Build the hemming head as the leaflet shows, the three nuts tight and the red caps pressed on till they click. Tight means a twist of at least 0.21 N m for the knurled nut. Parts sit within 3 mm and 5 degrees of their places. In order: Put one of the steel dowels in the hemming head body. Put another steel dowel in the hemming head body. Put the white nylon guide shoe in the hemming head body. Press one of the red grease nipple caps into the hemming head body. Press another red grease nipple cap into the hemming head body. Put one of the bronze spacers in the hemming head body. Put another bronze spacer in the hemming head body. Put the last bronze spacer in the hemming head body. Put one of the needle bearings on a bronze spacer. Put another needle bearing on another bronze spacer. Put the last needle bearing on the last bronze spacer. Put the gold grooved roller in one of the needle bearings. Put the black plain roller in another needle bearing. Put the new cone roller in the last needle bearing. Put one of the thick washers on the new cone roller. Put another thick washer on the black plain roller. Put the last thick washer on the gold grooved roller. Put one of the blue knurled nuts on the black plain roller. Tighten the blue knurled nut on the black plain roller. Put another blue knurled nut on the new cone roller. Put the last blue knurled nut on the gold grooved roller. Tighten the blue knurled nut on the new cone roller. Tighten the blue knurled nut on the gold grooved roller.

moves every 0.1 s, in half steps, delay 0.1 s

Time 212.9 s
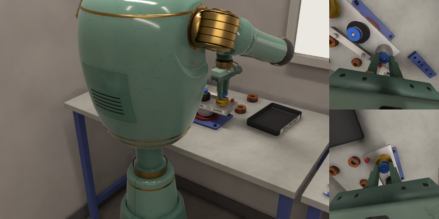C528 R556669595499600500417500445027e592600533 L523669622500600500406500534027e451609629

R500498500500612500500 L500500500501612499500e499510496
R500498500500612500500 L500500500501612499500
R500498500500610500500 L500500500500610500500
R500498500500610500500 L500500500500610500500
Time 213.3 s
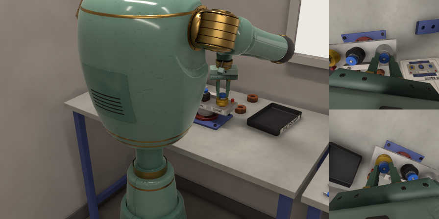C528 R556669595499600500403499525027e593598534 L523669622500600500463500593027e451610628

R500498500500610500500 L500500500500610500500
R501498499500612500500 L500500500501612499500
R501498499500612500500e501498499 L499500499501612499500e500510494
R501498499501602499500 L499500499500602500500
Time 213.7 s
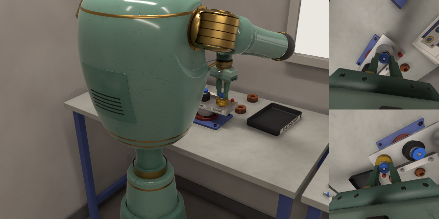C528 R556669595499600500444500583027e593597534 L523669623500600500534500594027e451611628

R501498499501564499500 L499500499501564501500
R501498499500524500500
L499500499500504500500
hold
